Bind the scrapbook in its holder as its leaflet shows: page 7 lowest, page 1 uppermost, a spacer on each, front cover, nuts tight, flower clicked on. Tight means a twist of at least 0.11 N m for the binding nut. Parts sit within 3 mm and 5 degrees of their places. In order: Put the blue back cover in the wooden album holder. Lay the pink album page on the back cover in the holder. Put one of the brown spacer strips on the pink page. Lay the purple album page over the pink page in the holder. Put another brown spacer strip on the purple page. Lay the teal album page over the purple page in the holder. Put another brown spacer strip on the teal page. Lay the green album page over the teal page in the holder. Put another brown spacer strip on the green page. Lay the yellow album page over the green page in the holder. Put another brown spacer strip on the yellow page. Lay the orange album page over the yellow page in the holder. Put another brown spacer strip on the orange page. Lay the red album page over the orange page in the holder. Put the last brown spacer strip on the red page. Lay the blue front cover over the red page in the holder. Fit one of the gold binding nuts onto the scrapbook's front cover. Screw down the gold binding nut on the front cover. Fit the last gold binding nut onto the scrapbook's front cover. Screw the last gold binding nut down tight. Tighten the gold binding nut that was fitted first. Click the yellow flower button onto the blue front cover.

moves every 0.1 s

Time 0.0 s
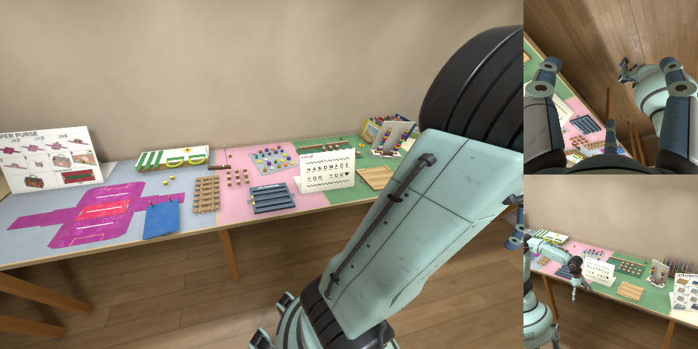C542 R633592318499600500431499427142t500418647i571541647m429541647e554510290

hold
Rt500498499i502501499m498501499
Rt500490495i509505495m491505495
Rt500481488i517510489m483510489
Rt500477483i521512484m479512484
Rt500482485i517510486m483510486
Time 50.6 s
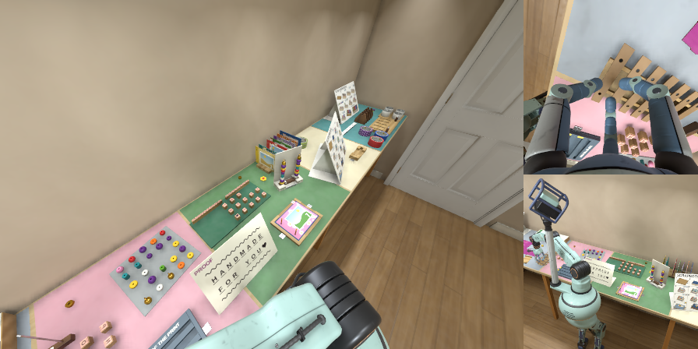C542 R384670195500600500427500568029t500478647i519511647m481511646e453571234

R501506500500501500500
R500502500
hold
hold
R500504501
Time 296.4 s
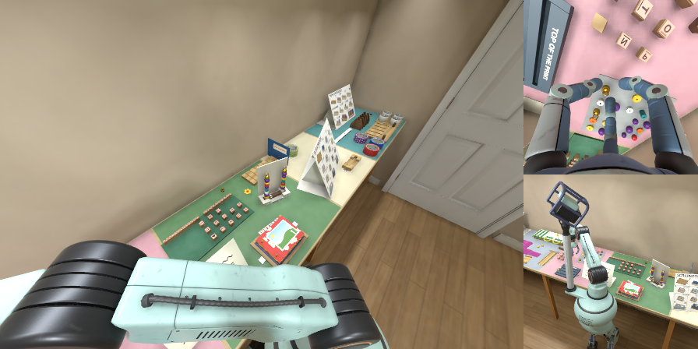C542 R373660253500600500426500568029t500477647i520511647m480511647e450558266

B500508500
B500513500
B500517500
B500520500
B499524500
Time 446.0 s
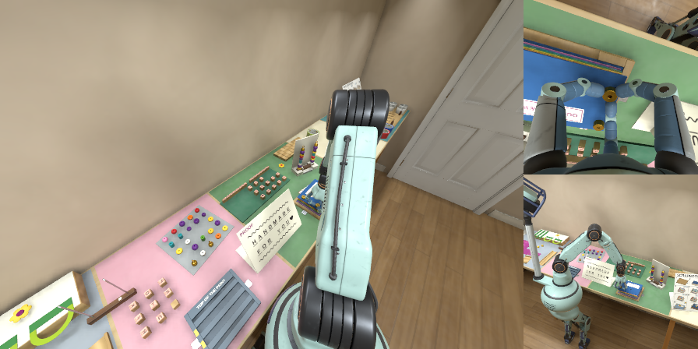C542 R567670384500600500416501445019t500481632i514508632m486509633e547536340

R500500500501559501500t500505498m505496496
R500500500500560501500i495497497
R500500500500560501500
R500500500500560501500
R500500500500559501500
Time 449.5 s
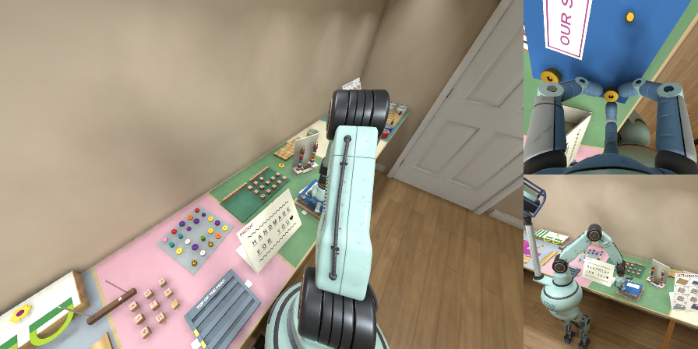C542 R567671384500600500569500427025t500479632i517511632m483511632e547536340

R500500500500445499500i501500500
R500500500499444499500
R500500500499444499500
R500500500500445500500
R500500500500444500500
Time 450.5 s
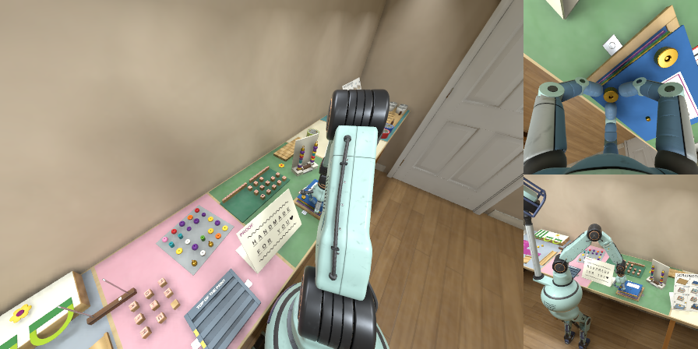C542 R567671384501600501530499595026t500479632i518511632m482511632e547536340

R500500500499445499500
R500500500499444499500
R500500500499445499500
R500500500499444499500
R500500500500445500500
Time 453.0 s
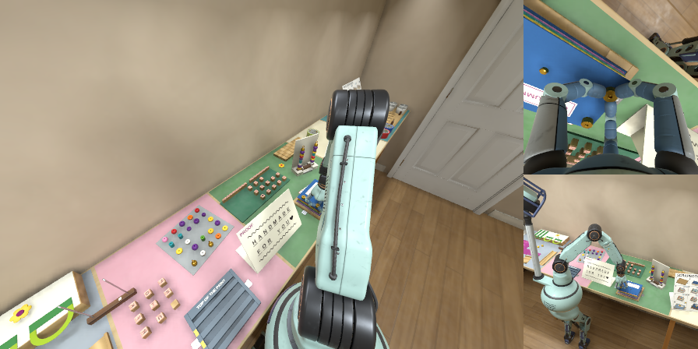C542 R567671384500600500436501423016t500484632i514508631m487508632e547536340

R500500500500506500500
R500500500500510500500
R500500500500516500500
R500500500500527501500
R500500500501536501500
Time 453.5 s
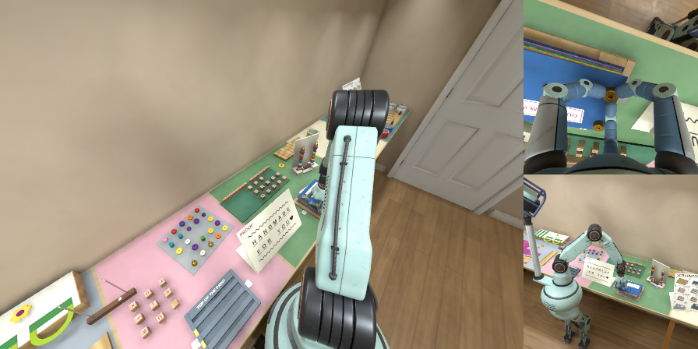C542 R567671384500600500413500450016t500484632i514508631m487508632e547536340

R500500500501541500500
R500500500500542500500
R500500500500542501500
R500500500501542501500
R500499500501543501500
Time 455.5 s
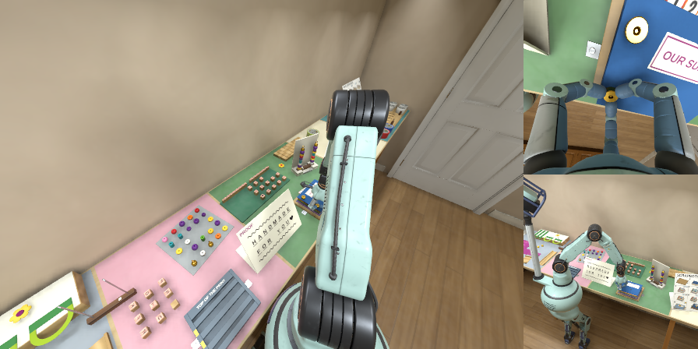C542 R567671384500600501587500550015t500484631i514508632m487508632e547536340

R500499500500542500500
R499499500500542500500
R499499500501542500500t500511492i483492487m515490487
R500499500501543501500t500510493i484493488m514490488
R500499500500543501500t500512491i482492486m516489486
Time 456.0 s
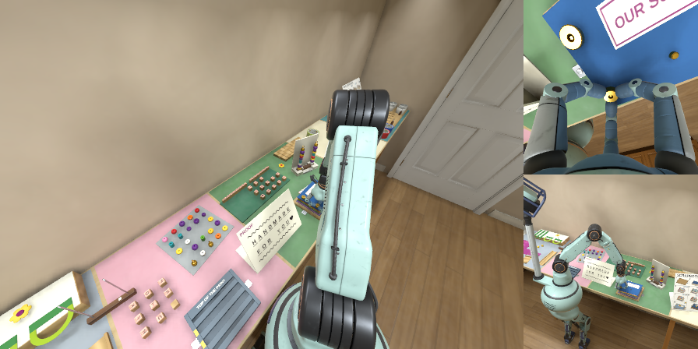C542 R567671384500600501596500473016t500484631i514508632m487508632e547536340

R500500500500542500500
R500500500500541500500
R500499500501542501500
R500499500501543501500
R500499500500543500500
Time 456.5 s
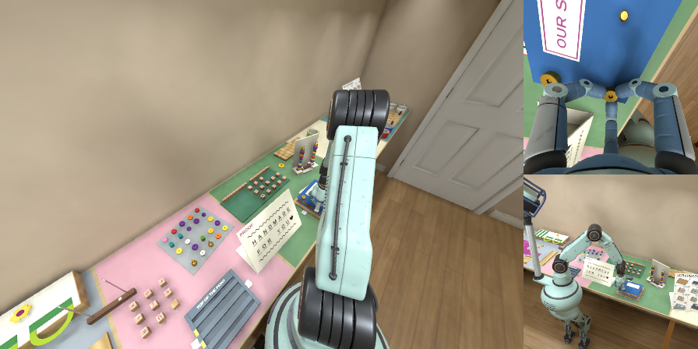C542 R567671384500600501550501413016t500484631i514507632m487509632e547536340

R500499500500542500500
R500499500500542501500
R500499500500542501500i481493486m515488486
R500500500500539500500t500514490i479493484m517486484
R500499500500525500500i477493483m517484483
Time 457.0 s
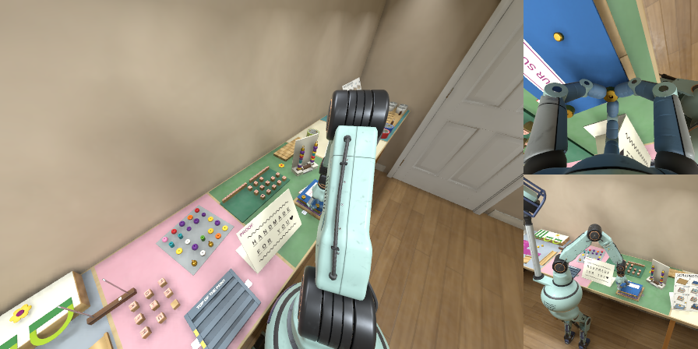C542 R567671384500600500483500401016t500484631i515506632m488510632e547536340

hold
Ri477494482m517484482
hold
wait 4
Ri477495483m517483482
hold
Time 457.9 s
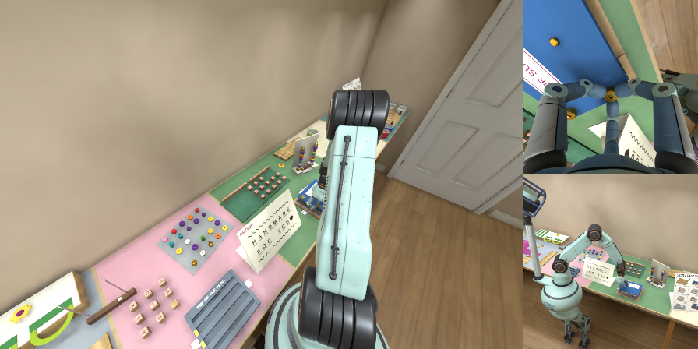C542 R567671384500600500476500403016t500484631i514507632m488510632e547536340

hold
Rt500508495i488496492m510491492
R499499500t500500499i500499500m501500500
R499499500500499500500t500498500i502500500m499501500
Rt500496500i504502500m496502500
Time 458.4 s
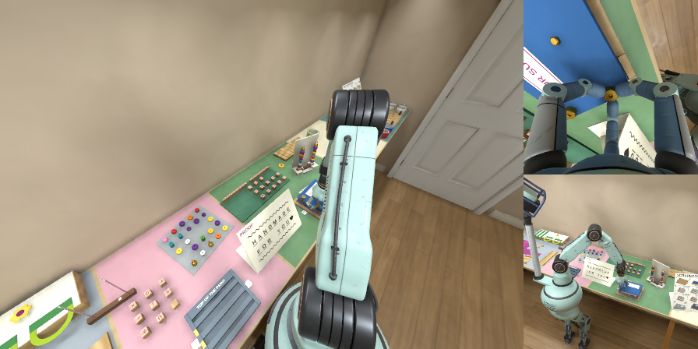C542 R567670384500600500477500403019t500482632i516507632m487511633e547536340

R500500500500497500500t500496500
R500500500500492500500m497502500
R500500500500479500500i502501500m497501500
R500500500500466499500t500499501i501502501m498500500
R500500500500461499500m498499500
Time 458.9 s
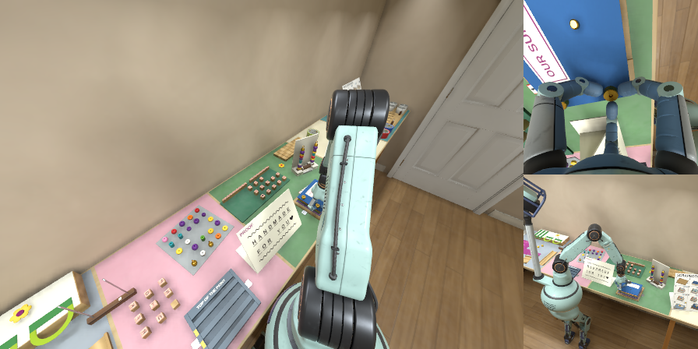C542 R567670384501600500514500401027t500478632i518510632m482512633e547536340

R500500500500460500500
R500500500500459500500m499499500
R500500500500462499500
R500500500500476499500
R500500500500492500500
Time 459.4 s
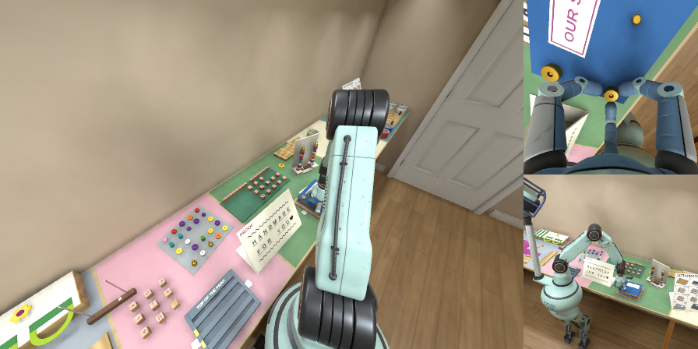C542 R567670385501600501566500425027t500478633i518510633m481511633e547536340

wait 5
R500501500
hold
hold
hold
Rt500505500i495497500m504497500
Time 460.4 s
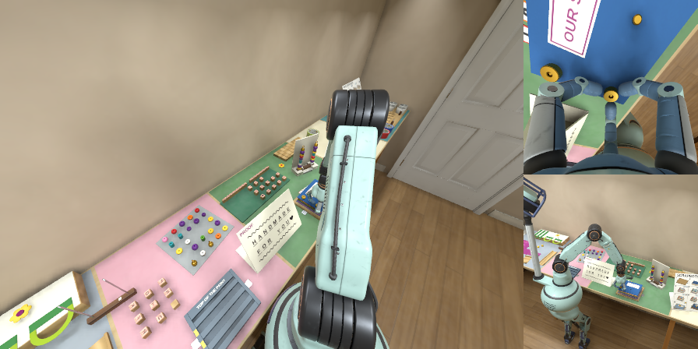C542 R567671385500600501567500425027t500478633i518510633m481511633e547536340

hold
Rt500505500i495497500m505497500
Rt500504500i499500499m505498500
R500500499500501500500t500499500i499499499m501500500
Rt500505496i490494493m508495494
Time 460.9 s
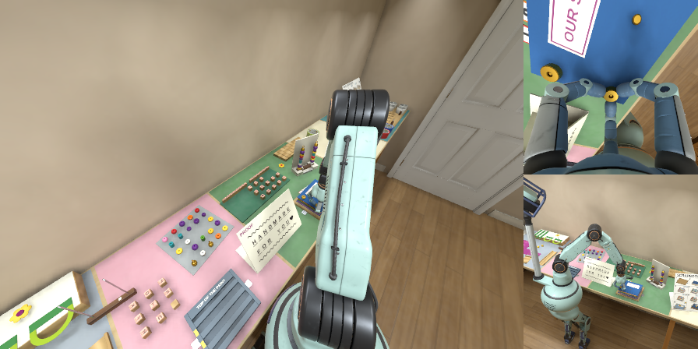C542 R567671384500600501566500425018t500483633i516509633m486508634e547536340

R500500500500501500500t500510492i483490487m514492487
R500500500500501500500t500511492i483491487m515491488
R500499500500504500500i484491488m514492489
R500499500500507500500
R500499500500510500500
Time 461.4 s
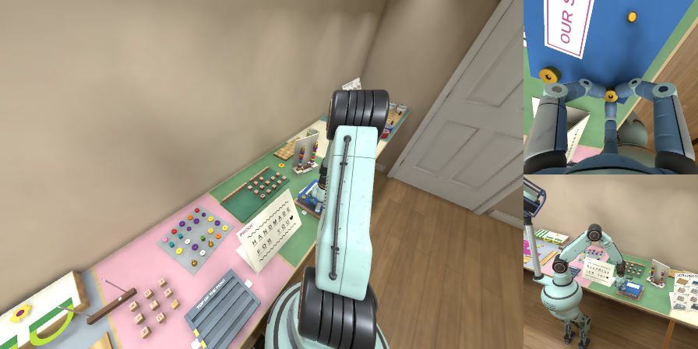C542 R567671384500600500561500421016t500484632i514507632m487508632e547536340

R500499500500514500500t500512492i482491486m516491487
R500499500500518500500t500514491i480490484m517489485
R500499500500520501500t500515489i477489481m519487483
R500499500500521501500i477490481m518486483
R500499500500521500500i476491481
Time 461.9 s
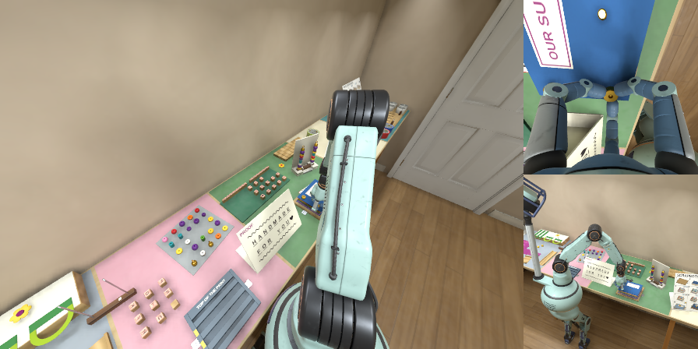C542 R567671384500600500533500406016t500484632i516505632m489510632e547536340

R500499500500521500500m517485483
R500499500501520500500
R500499500501515500500
R500499500500511500500i476493481m517484482
R500499500500508500500
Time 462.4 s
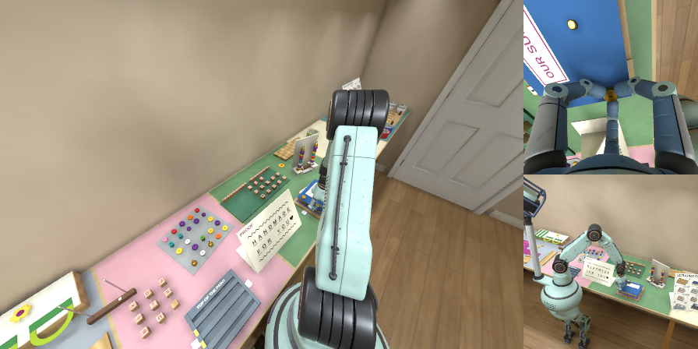C542 R567671384501600500503500400016t500484632i516505632m489510632e547536340

R500499500500507500500
R500499500500507500500i475494481m516483482
R500499500500507500500
R500499500500508501500
R500499500500508501500
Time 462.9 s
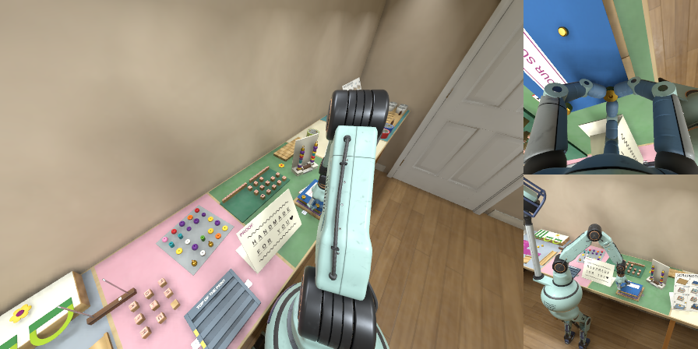C542 R567671384500600500490500401016t500484632i515505632m488509632e547536340

R500499500500507500500m516482482
R500499500500507500500
R500499500501507500500
R500499500501507500500i475495481
R500499500500505500500
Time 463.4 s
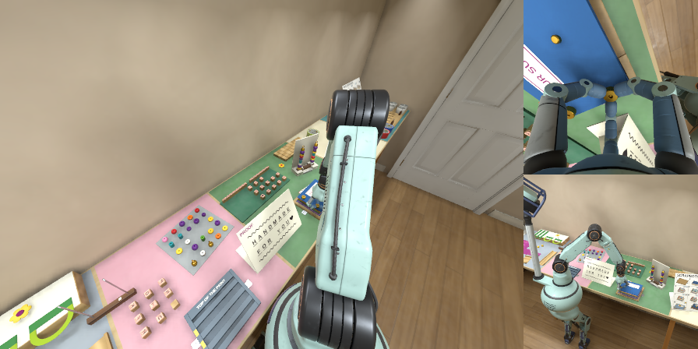C542 R567671384500600501479501402016t500484632i515505632m487508632e547536340

R500500500500499500500
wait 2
R500500500500500500500
hold
Rt500511493i481495488m514489489
Rt500503498i494499497m504496497
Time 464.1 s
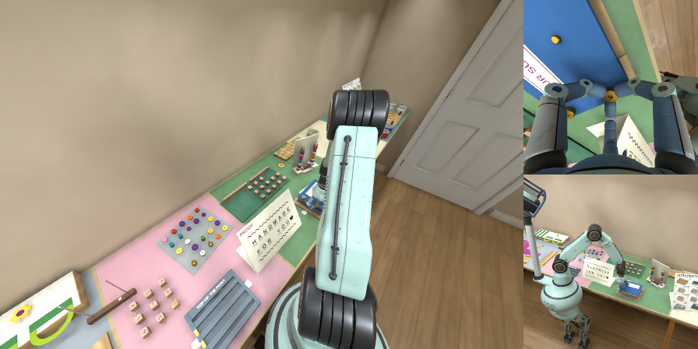C542 R567671384500600501479501402016t500484632i514506632m486507632e547536340

Rt500499500i501500500m499500500
Rt500496500i503502500m497502500
Rt500494500i505504500m495503500
Rt500494500i505505500m495503500
Rt500497500i503504500
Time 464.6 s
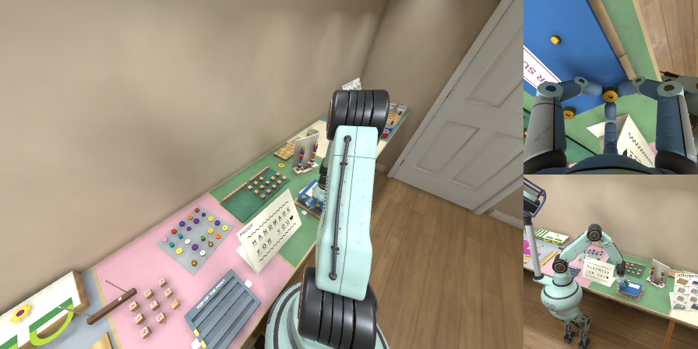C542 R567671384500600501479501402028t500477632i520510633m481510632e547536340

Ri501502500m499501500
Rt500501501i499501500
hold
R500499500
R500496500
R499492500500498500500
R498488501500492500500
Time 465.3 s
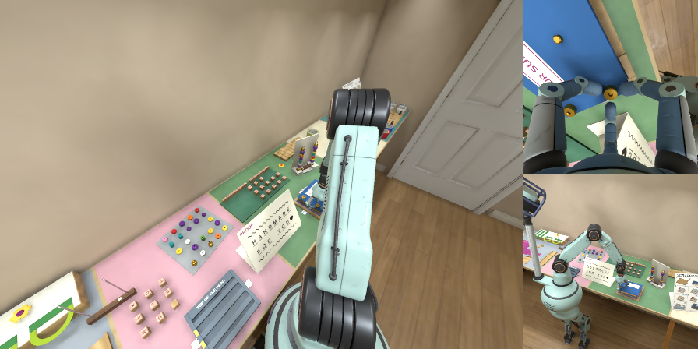C542 R567670384500600501479501402029t500478633i519511633m480511632e547535339

R497487503500484500500
R496492505500471500500
R494496507500461499500
R493499508499456499500
R493500507499454499500
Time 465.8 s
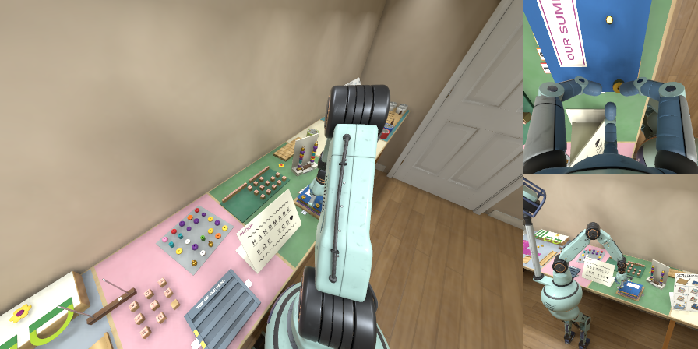C542 R564665387500600500536500407029t500478633i519511633m480511632e545534338

R493500507500453500500
R492500508500453500500
R492500508500453500500
R492500507500454500500
R492500507500453499500
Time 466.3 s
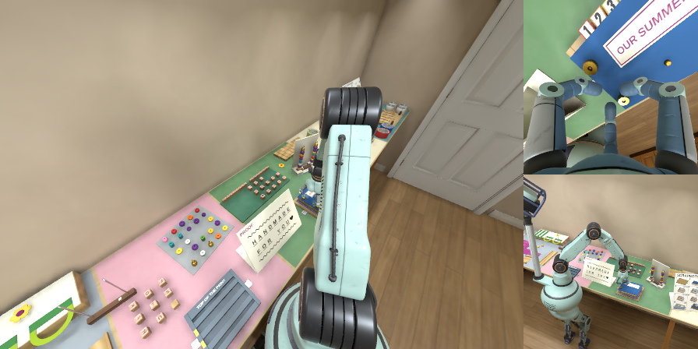C542 R560665391500600500595500468029t500478633i519511633m480511632e543535339

R492500507500452499500
R492500507500453500500
R492500507500453500500
R492500507500453500500
R491500507500453499500
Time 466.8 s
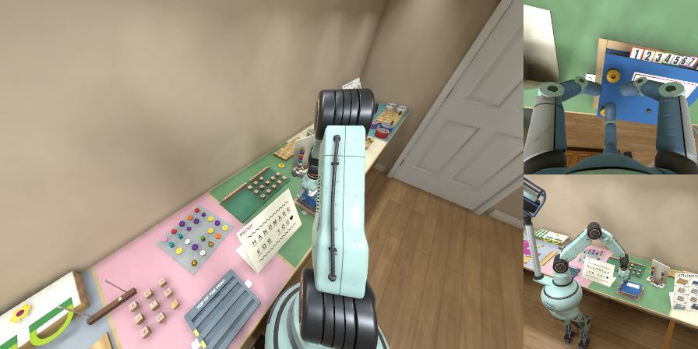C542 R556665395500600500585500553029t500478633i519511633m480511632e540536341

R491500507500455499500
R492500506499458500500
R495500504499469500500
R497500503500480500500
R498500501500491500500
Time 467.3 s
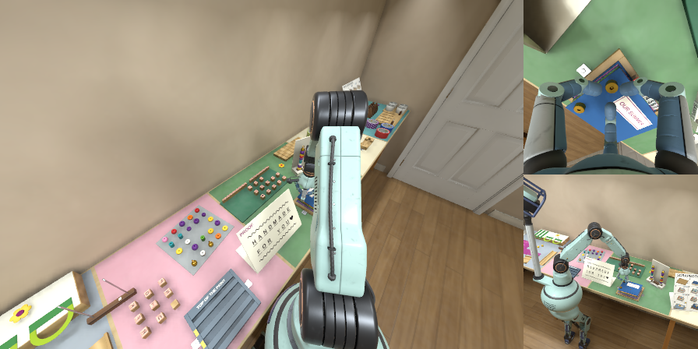C542 R552665398500600500534500594029t500478633i519511633m480511632e538537342

hold
hold
R501501500
R501503500
R500506500
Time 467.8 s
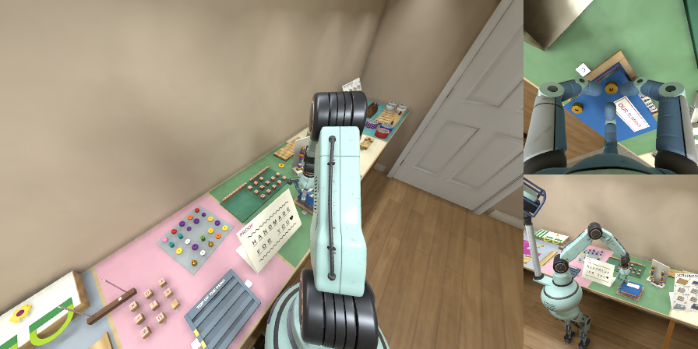C542 R552666398500600500532500595029t500478633i519511633m480511632e538538343

R500509500
R500511500
R500510500
R500507500
hold
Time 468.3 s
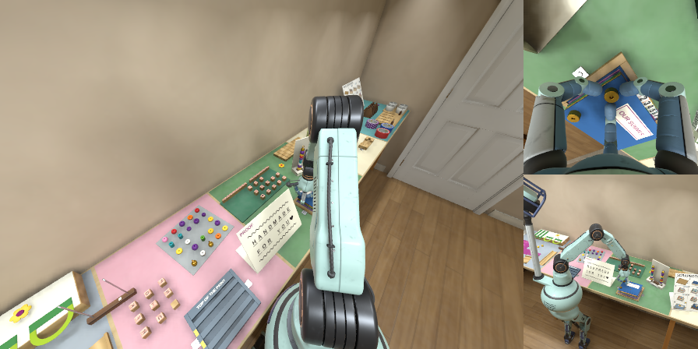C542 R552671398500600500532500595029t500478633i519511633m480511632e539540345

R500501500
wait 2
Rt500505500i496497500m504498500
hold
Rt500505500i496497500m504498500
Rt500504500i496498500m504498500
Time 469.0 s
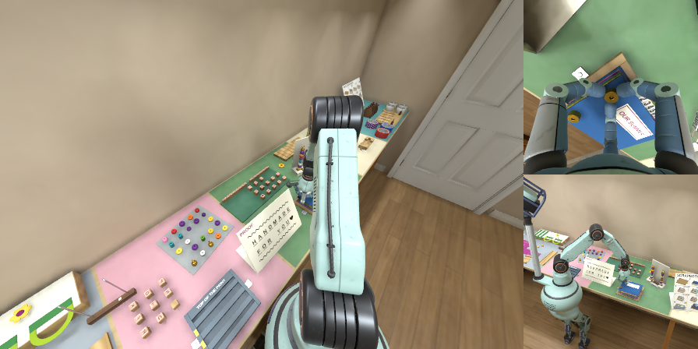C542 R552671398500600500532500595020t500483633i516509633m483509633e539541345

R500500501500501500500t500504500i495498500m500501500
Rt500499500i499500500m501500500
R500500500500501500500t500505496i492495494m509495494
R500500500500502500500t500510492i486492488m516490488
R500500500500504500500t500511492i485491487m517490487
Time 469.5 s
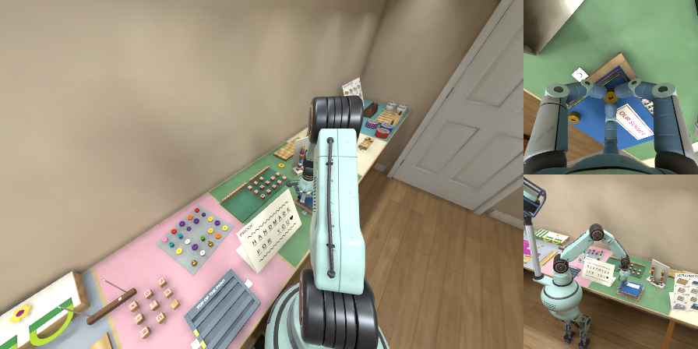C542 R552671398500600500535500594016t500485632i513507632m485509632e539541345

R500499500501506500500i485492489m515491489
R500499500501510500500i485493489
R500499500500515500500
R500499500500520500500m514490489
R500499500500524500500t500512492i482493487m516488487
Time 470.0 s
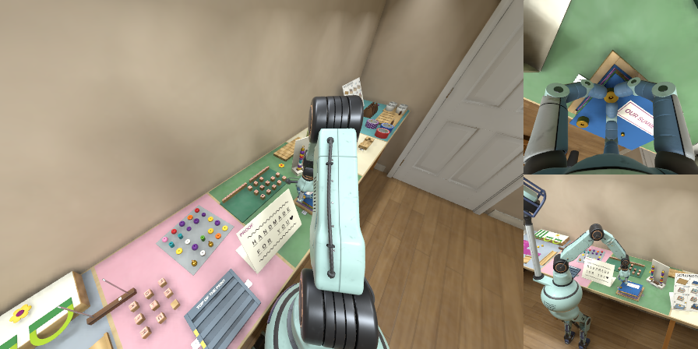C542 R552671398500600500559500581016t500485632i515506632m486510632e539541345

R500499499500525501500t500513490i480493484m517487484
R499499499500525501500t500515489i478492482m519485482
R500499500500526500500
R500499500500525500500i477492482
R500499499500518500500
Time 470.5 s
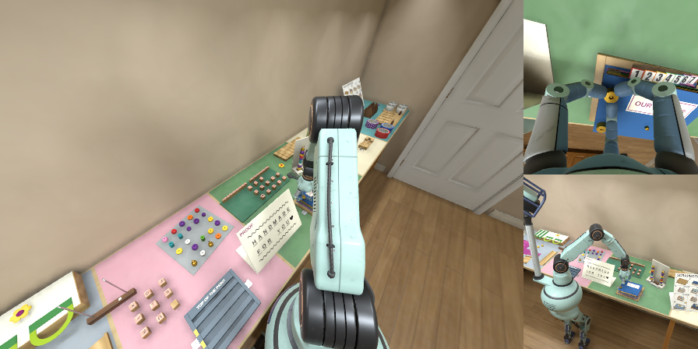C542 R552671398500600500587500549016t500485632i515506632m487510632e539541345

R500499499499512500500
R499499500499509500500
R499500500500509500500
R500499500500509500500
R500499500500509500500i477493482m518484482
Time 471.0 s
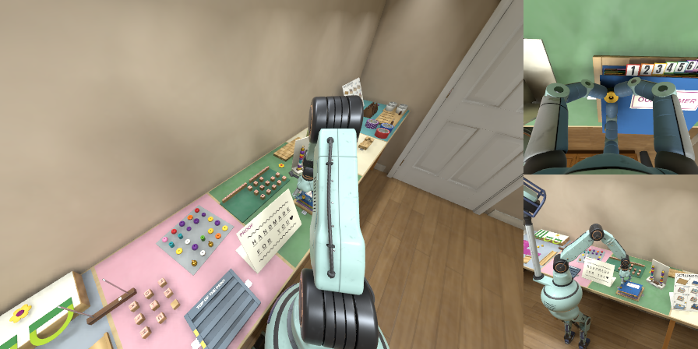C542 R552671398500600500595500530015t500485632i515506632m486510632e539541345

R500500500500509500500
R500499499500508500500
R500499499500508500500
R500499500500509500500
R499499500500509500500
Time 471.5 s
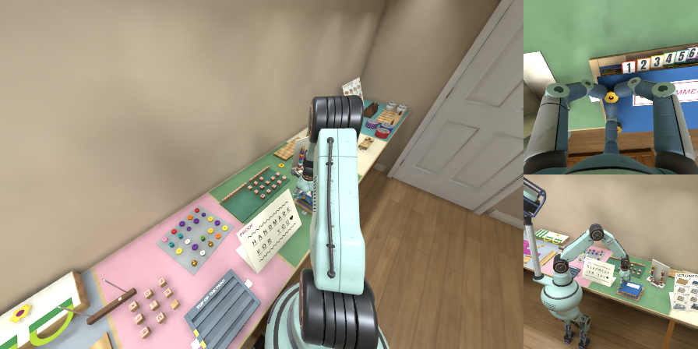C542 R552671398500600500599500517015t500485632i515506632m486510632e539541345

R499500499500510500500i476494481m518483482
R500499499500516501500
R500499499500521501500
R500500500500518500500
R499499500499513500500
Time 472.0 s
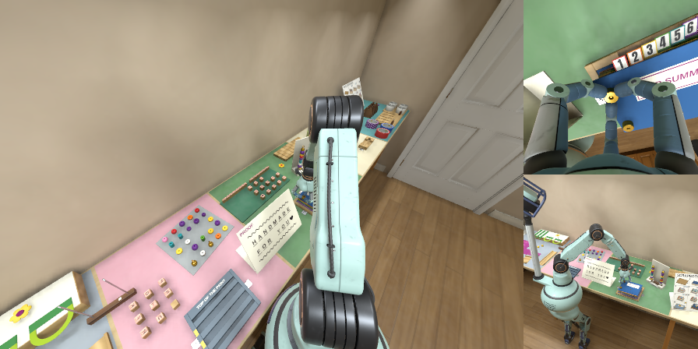C542 R552671398500600500599500487015t500486632i515506632m486509632e539541345

R499499499499510500500
R500500499500509500500
R500499499500509500500
R500499499500510500500
R499500499500516501500i475495481m517483482
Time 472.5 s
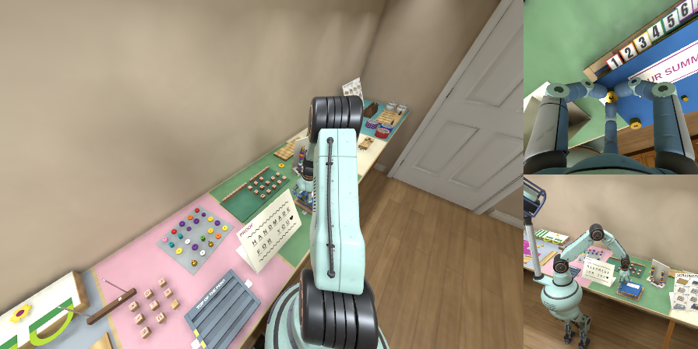C542 R552671398500600500595500469015t500486632i515506632m486509632e539541345

R500500500500498500500
hold
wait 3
Rt500511492i483493487m515489488
Rt500504497i493498496m506495496
Rt500499500i501500500m499500500
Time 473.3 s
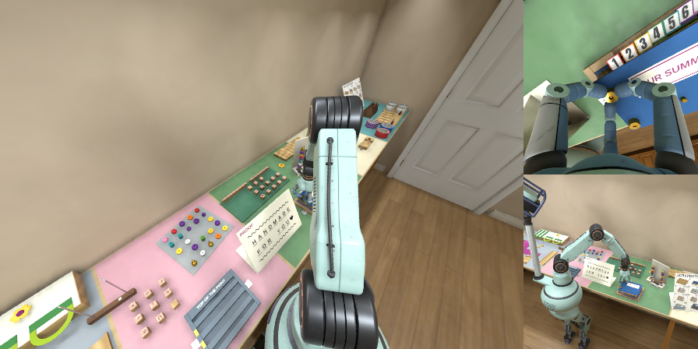C542 R552671398501600500597499474015t500485632i514507632m485508632e539541345

Rt500497500i502502500m497502500
Rt500495500i504503500m495502500
Rt500484501i512509500m487508500
Rt500487501m491506500
Ri507505500
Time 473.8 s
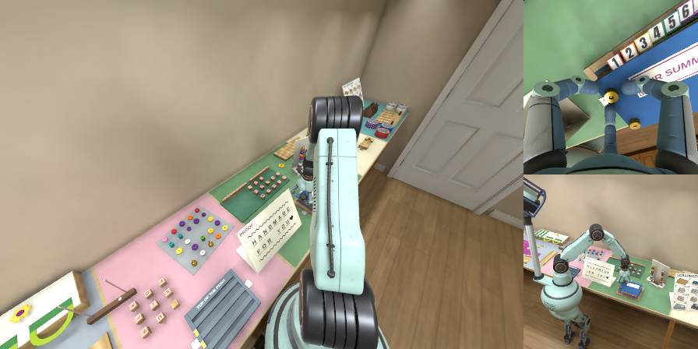C542 R552671398500600500596500474041t500471633i524514633m475514632e539541345

R500499500t500499499m499501500
R500496500
R500492500
R500485500i499500500
R498480500
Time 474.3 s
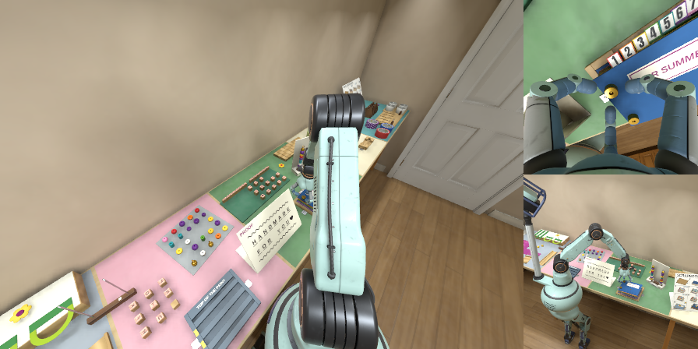C542 R552667398500600500596500473044t500470632i526515633m474515632e539539343

R492477505
R484477513499500501500
R473481523
R463486530499501501500
R458488533
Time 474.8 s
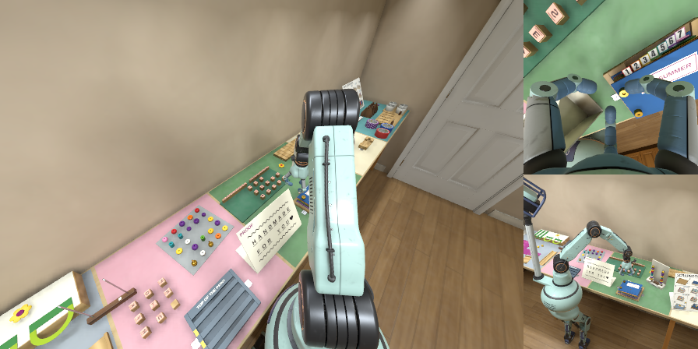C542 R541657407500600499596500473044t500470632i526515633m474515632e533537342

R456488534
R455489534
R454489533500501500500
R454489532501502500500
R454489530
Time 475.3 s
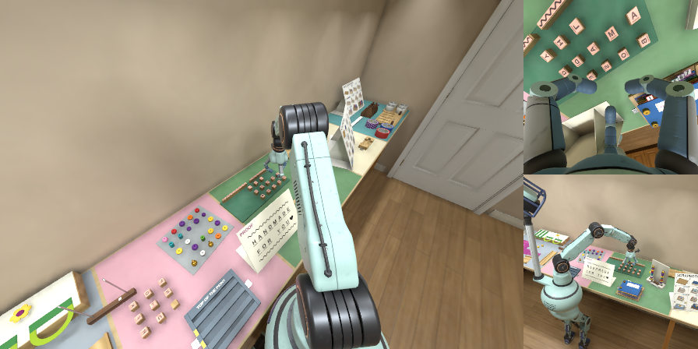C542 R517650425500600498596499471044t500470632i526515633m474515632e522547349

R455488527501502501500
R458488523501502501500
R468491517
R480494510501501500500
R490497504
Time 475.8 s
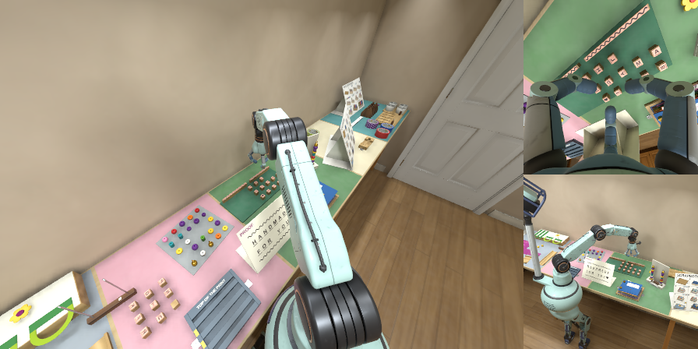C542 R498645436500600499595500469044t500470632i526515633m474515632e514558354

hold
hold
hold
hold
B500497500
